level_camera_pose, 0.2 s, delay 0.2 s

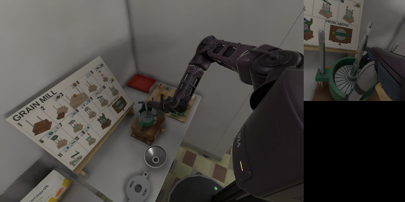R -52 616 461, -48 87 -15, -54 -16 83, 81, tips 6 -18 99, 22 116 86, 2 92 106, -12 90 102, -18 32 45. Base. Camera 742, -3 74 67, 100 4 0
R487654365452587485446484583081t500500500i500500500m500500500r500500500l500500500 B500500500

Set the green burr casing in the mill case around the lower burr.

R487659365454587483446488584081t498516505m500481501r502490502
